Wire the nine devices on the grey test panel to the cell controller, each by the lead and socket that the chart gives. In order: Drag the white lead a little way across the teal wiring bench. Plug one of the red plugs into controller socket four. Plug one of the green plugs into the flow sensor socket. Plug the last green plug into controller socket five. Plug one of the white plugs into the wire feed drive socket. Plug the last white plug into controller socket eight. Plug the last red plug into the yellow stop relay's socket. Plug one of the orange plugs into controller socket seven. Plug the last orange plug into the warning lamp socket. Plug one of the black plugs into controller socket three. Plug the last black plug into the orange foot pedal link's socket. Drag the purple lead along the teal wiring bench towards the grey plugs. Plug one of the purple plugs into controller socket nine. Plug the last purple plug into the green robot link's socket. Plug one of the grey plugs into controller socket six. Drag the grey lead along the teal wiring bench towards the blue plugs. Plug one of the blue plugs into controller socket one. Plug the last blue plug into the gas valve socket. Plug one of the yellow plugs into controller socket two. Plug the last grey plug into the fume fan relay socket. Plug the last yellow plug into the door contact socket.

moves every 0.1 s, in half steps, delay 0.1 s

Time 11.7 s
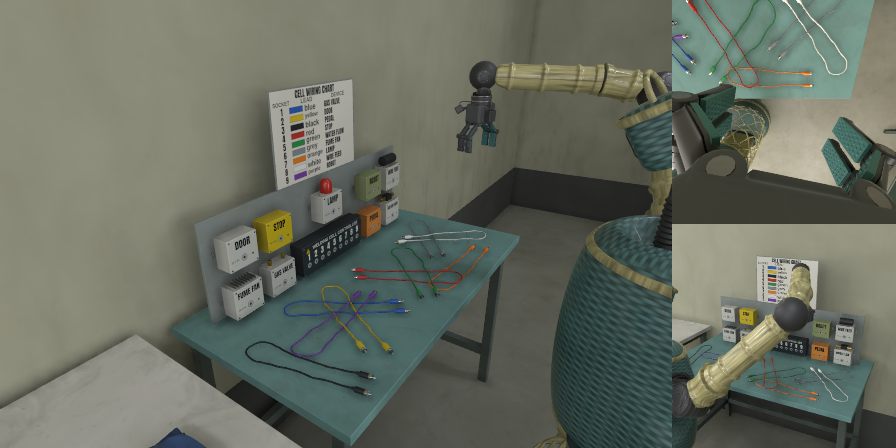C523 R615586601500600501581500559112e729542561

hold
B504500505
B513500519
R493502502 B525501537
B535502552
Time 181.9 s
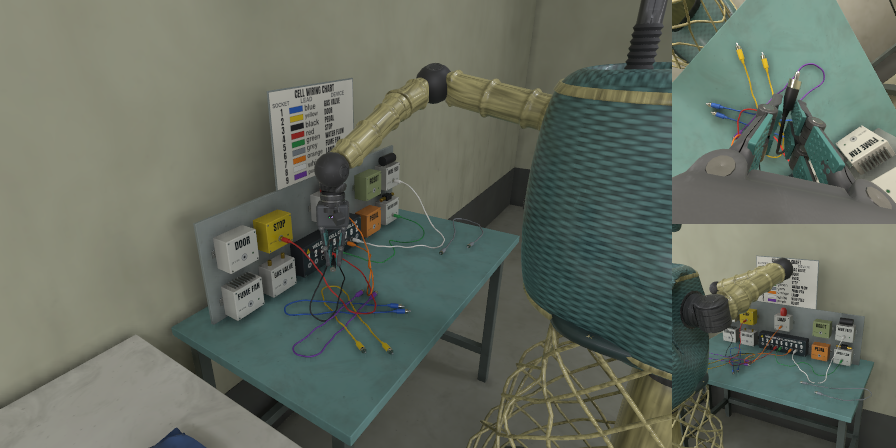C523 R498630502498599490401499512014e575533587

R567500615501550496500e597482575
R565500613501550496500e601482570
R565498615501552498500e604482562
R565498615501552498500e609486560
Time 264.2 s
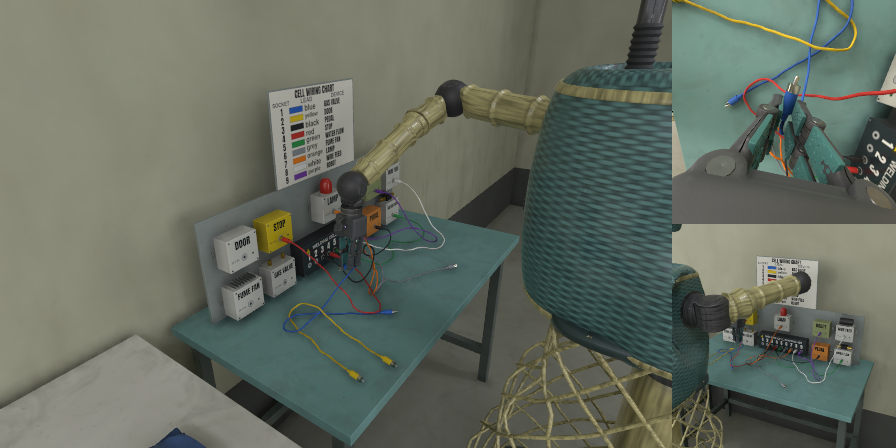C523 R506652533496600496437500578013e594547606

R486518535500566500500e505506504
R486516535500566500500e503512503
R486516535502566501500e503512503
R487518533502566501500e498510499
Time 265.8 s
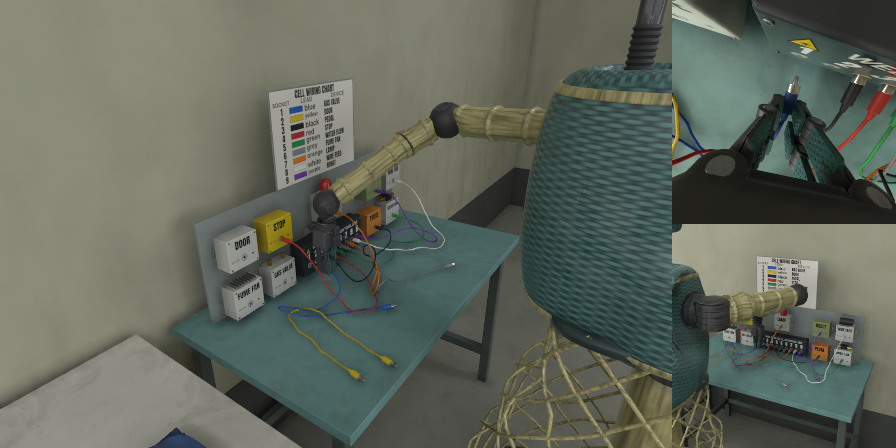C523 R486676568495600503561500579013e590564603

hold
hold
R492500504
R483502507
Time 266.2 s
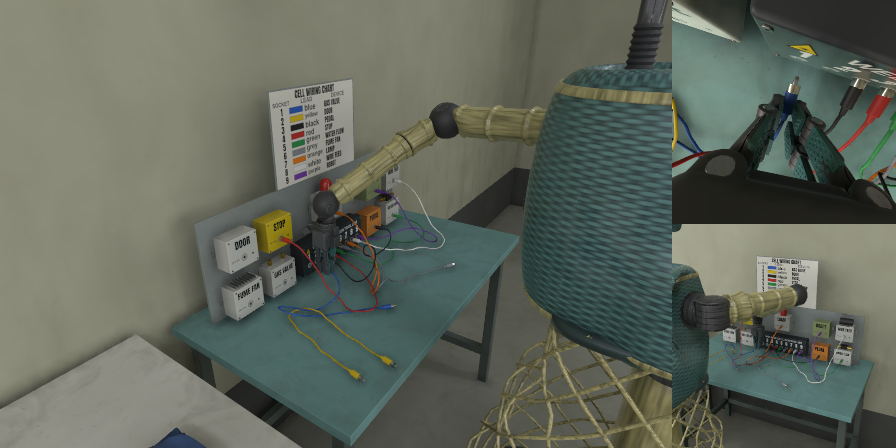C523 R486676568495600504561500579013e590564603

R480502508
R482502509
R484500509
R486498510
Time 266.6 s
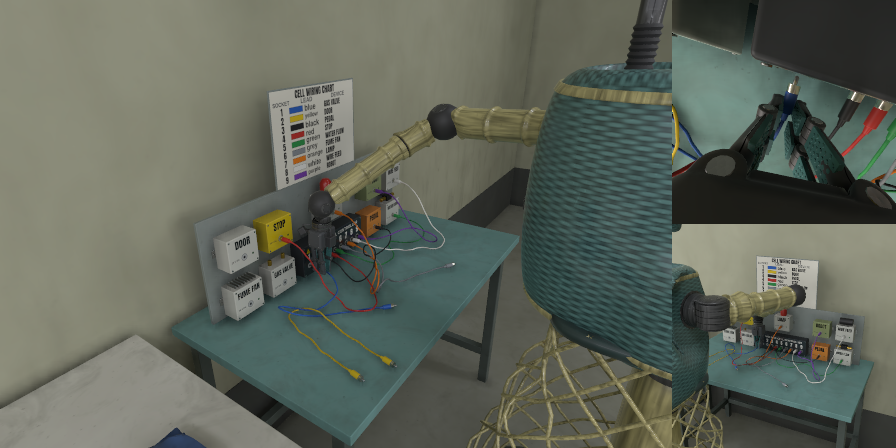C523 R482676570495600504561500579013e587565601

R485500512502500501500e499510497
R485500512e497508497
R488500511
hold
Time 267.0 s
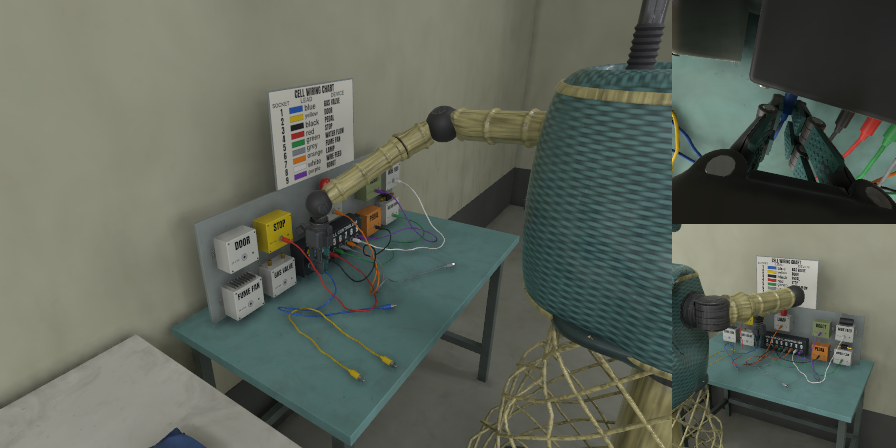C523 R480676571495600504560500580013e586566601

R499500502
R503500499
hold
hold
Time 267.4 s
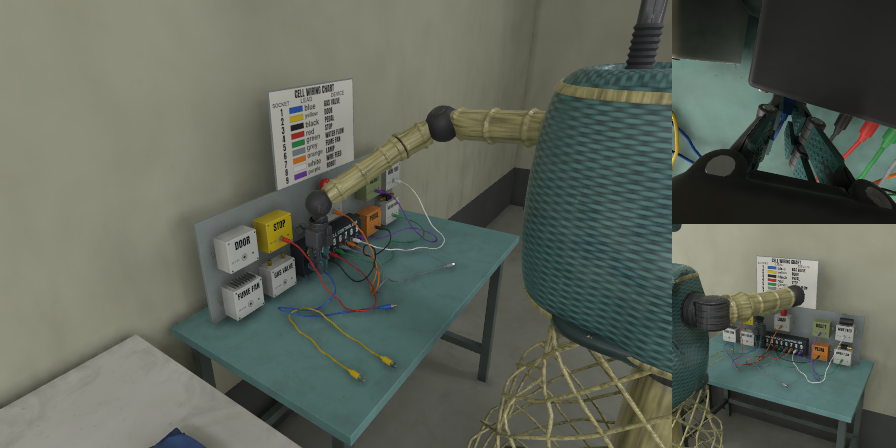C523 R480676571495600504560500580013e587565601

hold
R503500499500500500510
hold
hold
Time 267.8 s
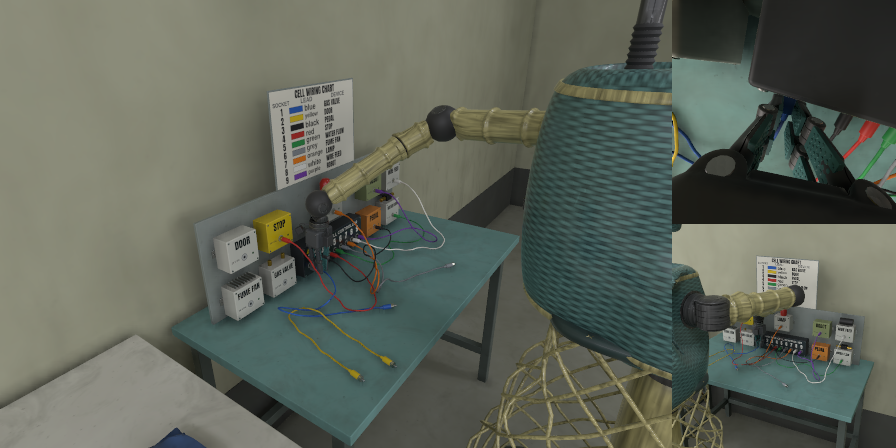C523 R480676571495600504560500580015e587566601

hold
R499498497
hold
hold
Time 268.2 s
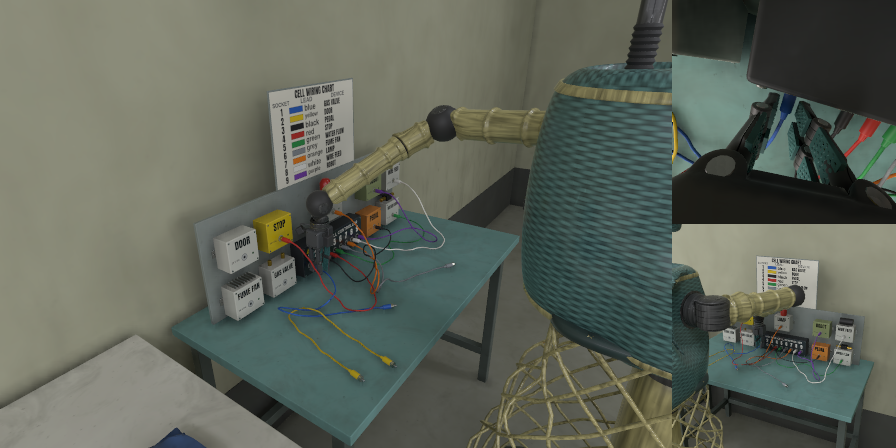C523 R480676571495600504560500580024e587565601

R499500502
hold
R500500500
hold
R501494498
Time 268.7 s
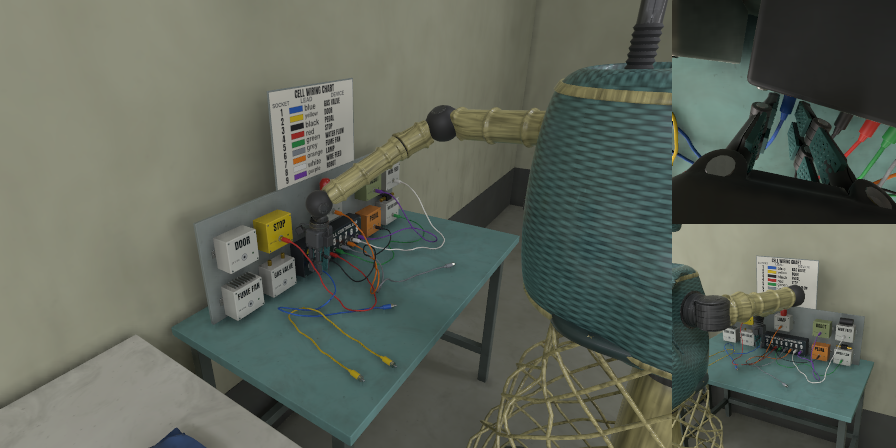C523 R480676571495600504560500580024e587565601

R503486499
R506472496
R515456486e516474514
R533448471500500500504e521462518
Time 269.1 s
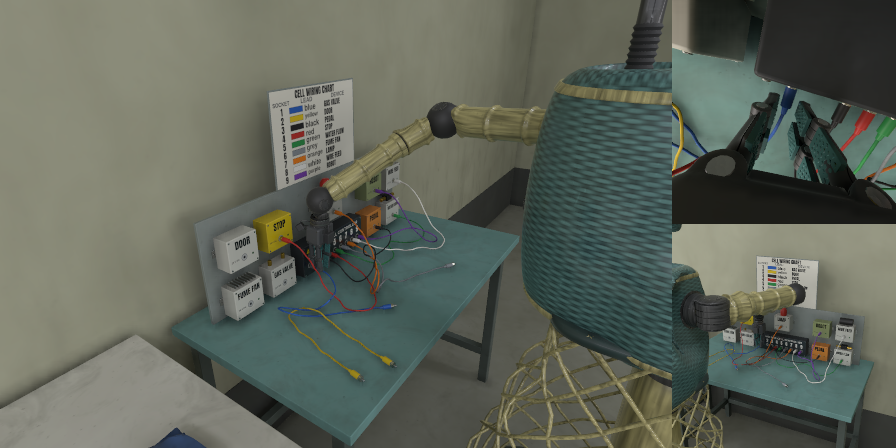C523 R481672570495600504560500580024e587563601

R563458450e533462526
R582466433500492500505e536462525
R591480425499476497500e535470522
R574482436499458497500e530476518
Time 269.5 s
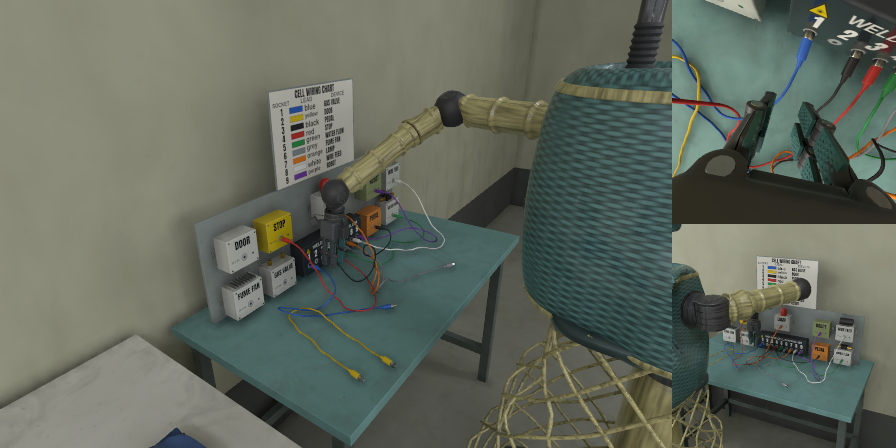C523 R495664558494600504557500582031e594555606

R550490458498442499500e523488514
R528496474498434499500e516492510
R518502483500432500500e509498505
R518500485500432500500e509498505
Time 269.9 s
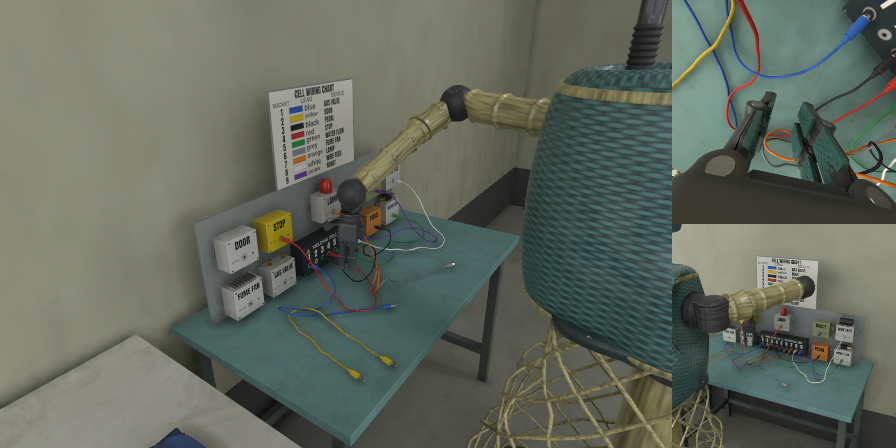C523 R505662550493600501517500599031e599551610

R518498485500432500500e509496505
R518500483498432499500e509502505
R518500485498432499500e509502505
R518500485500432500500e507502504
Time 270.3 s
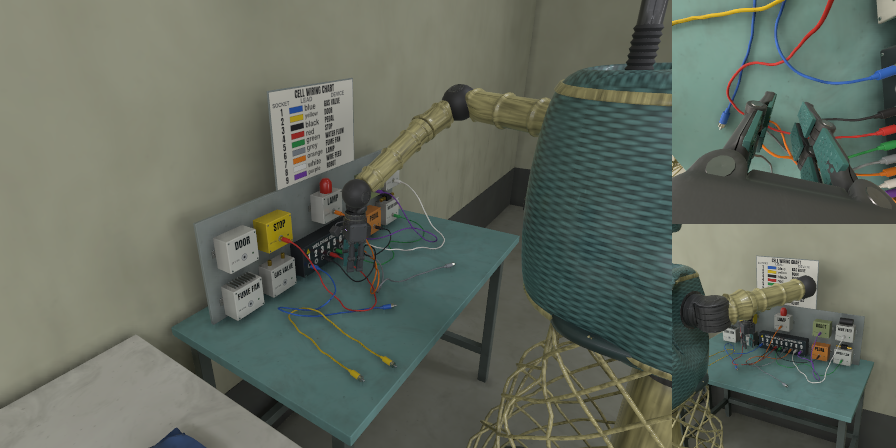C523 R509662547493600497467500594031e601551611

R518498485499432502500e504498501
R518500483499432502500e502498501
R518500485500432500500e502502501
R518498485498432499500e500500500
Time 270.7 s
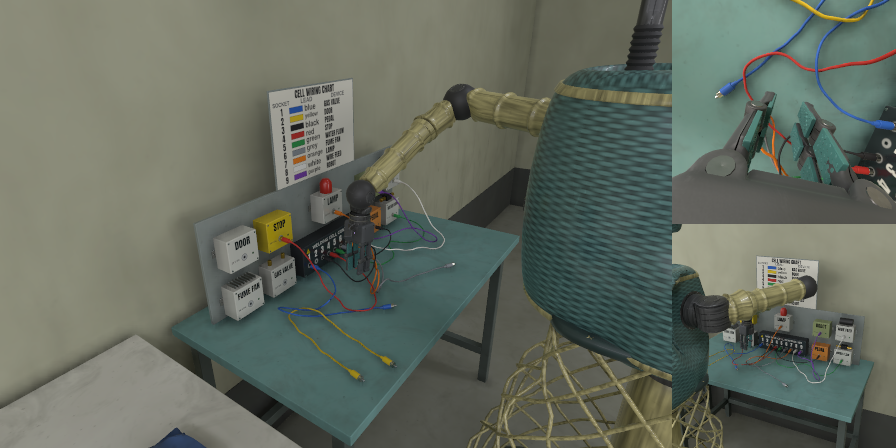C523 R513662544494600494424499566031e602551611

R520502484498434499500e500502500
R518498485499434502500e500498500
R520502484500432500500e500502500
R518498485500432500500e500502500
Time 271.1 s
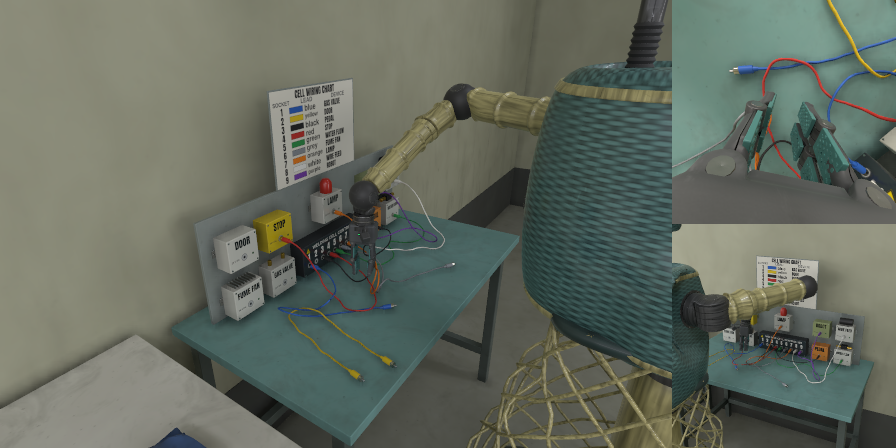C523 R517662540498600492402500521031e603550612

R518500485498432499500e498498499
R518500485498432499500e493500496
R518506483500432500500e491504495
R521510482500432500500e491506495
